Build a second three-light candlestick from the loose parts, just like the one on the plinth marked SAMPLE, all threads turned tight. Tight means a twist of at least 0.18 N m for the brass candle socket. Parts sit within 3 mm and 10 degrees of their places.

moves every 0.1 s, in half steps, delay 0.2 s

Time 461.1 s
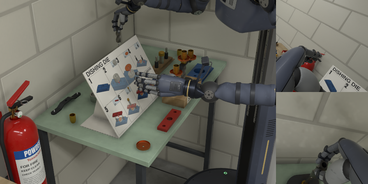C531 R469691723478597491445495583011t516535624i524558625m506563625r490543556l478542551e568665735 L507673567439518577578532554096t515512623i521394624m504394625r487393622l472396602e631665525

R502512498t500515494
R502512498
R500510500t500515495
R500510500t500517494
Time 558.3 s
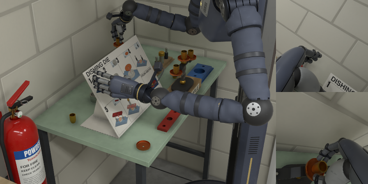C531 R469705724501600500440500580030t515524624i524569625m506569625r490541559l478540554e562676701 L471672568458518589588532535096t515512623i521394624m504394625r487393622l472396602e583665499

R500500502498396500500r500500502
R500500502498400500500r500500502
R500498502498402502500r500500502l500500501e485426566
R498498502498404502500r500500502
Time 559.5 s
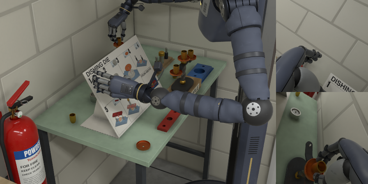C531 R469704724500600500419500442022t515526624i524563626m506563625r490541566l479539559e565648733 L471673568458518589588532535096t515512623i521394624m504394625r487393622l472396602e583665499

R500498500500600502500t502511498m500496498r500500497l501501497
R498498498502602502500t503510498i499495499m500495498r500500497l501501497
R498498498502604500500
R498498500500604500500r500500497l500500498
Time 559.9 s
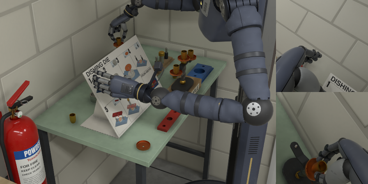C531 R470705724500600500400500505019t514529624i524563625m506564625r490540563l479539556e573660723 L471672568458518589588532535096t515512623i521394624m504394625r487393622l472396602e583665499

R498498500500606500500l500500498
R498498498502606500500
R498498498502606498500r500501497l500501498
R498498498502604498500
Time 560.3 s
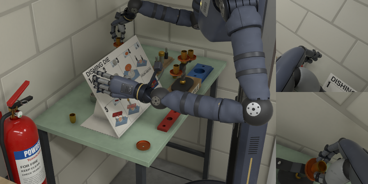C531 R470705724499600499432500573019t515528624i524563625m506563625r490540559l479540553e565675704 L471672568458518589588532535096t515512623i521394624m504394625r487393622l472396602e583665499

R498498498502602498500t502508498i499496499m500496499r500501499
R498498498502576498500t501503500i500499500m500499500r500500501l500500501
R498498498500546500500t500499500i500501500m500501500
R500498498500522500500t500498500i500502500m500502500r500499501l500499501
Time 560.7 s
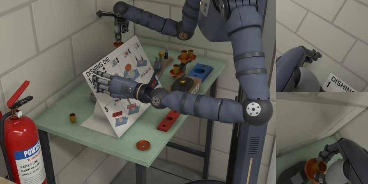C531 R469705724499600500502500600020t514528624i524563625m506563625r490541557l479541551e546679687 L471673568458518589588532535096t515512623i521394624m504394625r487393622l472396602e583665499

Rt500497500i500503500m500502500
R500500500t501496500i500504500m500503499
hold
Rt500498500r500500502l501500501
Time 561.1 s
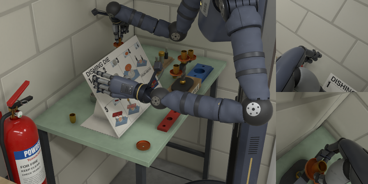C531 R469704724499600500523500597024t514526624i524566625m506566625r490540558l478540553e540678683 L471673568458518589588532535096t515512623i521394624m504394625r487393622l472396602e583665499

R500500500500498500500i500501500l501499502
R500500500500488500500i500501500m500501501r500501504l501499505
R500500502500470500500t501500500r500500504
R502502502500438500500r500500504l500500503e560506540
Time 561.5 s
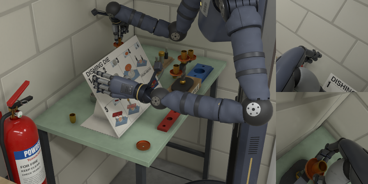C531 R469704724500600500523500597030t515523624i524569625m506569624r490540560l479540554e540678684 L471673568458518589588532535096t515512623i521394624m504394625r487393622l472396602e583665499

R502500500500410500500l500500502
R502500500500398500500r500500502
R502498502500396500500l500500501e590478579
R500498502498396500500
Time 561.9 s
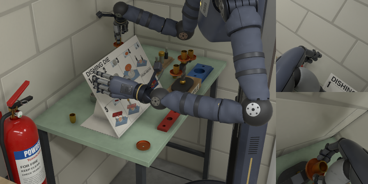C531 R469705724500600500481500598031t515523624i524569625m506569625r490540564l479539558e552679691 L471673568458518589588532535096t515512623i521394624m504394625r487393622l472396602e583665499

R498500500498394500500
R500500500498394502500
R500498500498396502500
R500496502498400502500
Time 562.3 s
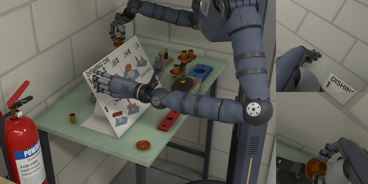C531 R469705724501600501417501556031t515523624i524569625m506569625r490540566l479539559e568672709 L471672568458518589588532535096t515512623i521394624m504394625r487393622l472396602e583665499

R500498502498402502500
R498498502498402500500e471438555
R498498502498406500500t500502500i500497500m500497500
R498496500498428502500t500510500i500495500m500495500
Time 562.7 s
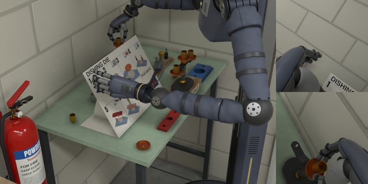C531 R470705724501600501401501484031t515523624i524569625m506569625r490540566l479539559e572655728 L471672568458518589588532535096t515512623i521394624m504394625r487393622l472396602e583665499

R498496500498456502500t500505500i500495500m500495500
R500498500498486500500t499500500i500495500m500495500
R500500500498514500500t499503499i500499500m500499500
R500500500500550500500t500508498i499498499m500498499r500500499e533514489
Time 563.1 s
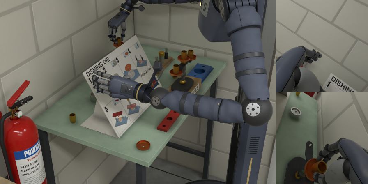C531 R469705724500600501423500436023t516527625i524565625m506565625r490540566l479539559e564649732 L471673568458518589588532535096t515512623i521394624m504394625r487393622l472396602e583665499

R500500500500580500500t501512497i499497499m500497498r500500497l500501498e547540467
R500500500500596500500t502512497i499496499m500496498l501500497e543556451
R500500500500600500500t503512497i499495498r500500497l501501497
R498500498500602500500r500500497l501501498e507572427
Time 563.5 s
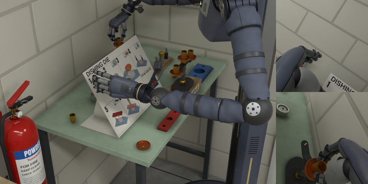C531 R469705724500600500407500464020t514528624i524564625m506563625r490540565l479539559e569653729 L471672568458518589588532535096t515512623i521394624m504394625r487393622l472396602e583665499

R498498498502604500500i499494498m499495498l500500498
R498498498502606500500r500500497l500500498
R496498500502606500500l500500498
R498498500502606500500r500501497l500501498
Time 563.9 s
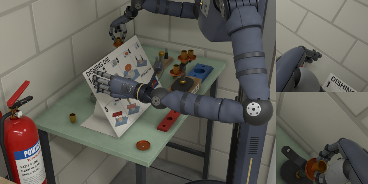C531 R470705724500600500407501537019t514529624i523564625m506564625r490540561l479540555e572668714 L471672568458518589588532535096t515512623i521394624m504394625r487393622l472396602e583665499

R498498500502606500500
R496498500502606500500
R496498500502604500500m500497499r499501499l500500499
R498498498502586500500t501505499i500498500m500499500r500500499
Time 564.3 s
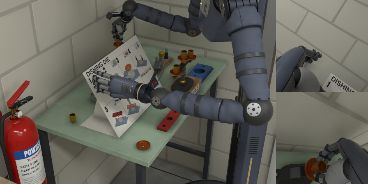C531 R470705724500600500459500591019t515529624i523564625m506563624r491541558l479540553e558679695 L471672568458518589588532535096t515512623i521394624m504394625r487393622l472396602e583665499

R498498498502556498500t501500500i500501500m500501500r500500501l500500501e445490475
R498498500500520498500t501498500i500502500m500501500l500500501
R498498500500492500500t501497500i500503500m500502500r500500501
R500500500500458500500t500497500i500503500m500503500
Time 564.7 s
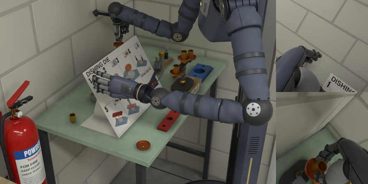C531 R469705724500600500519500598021t514529624i524564625m506564625r490541557l478541552e541678683 L471673568458518589588532535096t515512623i521394624m504394625r487393622l472396602e583665499

R502500500500422500500
R502500502500402500500m500501499
R502498502500396500500t500499500i500501500m500502500r500500502l500500502e592486577
R500498500500396500500i500502500
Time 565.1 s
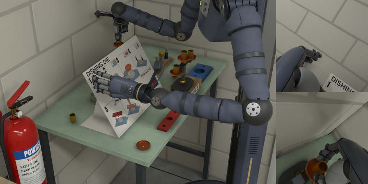C531 R469705724500600500490500599027t514525624i524567625m506567625r490541558l478541553e549679688 L471673568458518589588532535096t515512623i521394624m504394625r487393622l472396602e583665499

R500500500498396500500r500499506l501498503
R500500500498396500500m501501500l501498503
R500498500498396502500r500499505l501499503
R500498502498396502500
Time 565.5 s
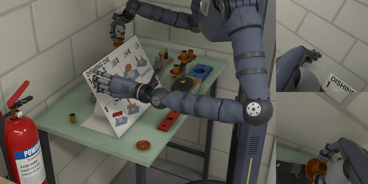C531 R469705724501600501423500564030t514524624i524569625m506569625r491541561l478540555e566674705 L471672568458518589588532535096t515512623i521394624m504394625r487393622l472396602e583665499

R500498502498398500500l500500502
R500498502498402500500e481428566
R498498502498402500500
R498498502498414502500t501504500i500493500m500493500
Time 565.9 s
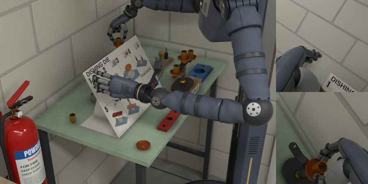C531 R469705724501600501400501492030t514524624i524570625m506570625r491540566l479539558e572658725 L471672568458518589588532535096t515512623i521394624m504394625r487393622l472396602e583665499

R498496502498442502500i500491500m500491500
R500498500498474500500t500504500i500496500m500496500
R500498500498504500500t500499500i500498500m500499500
R500500500500534500500t500505499
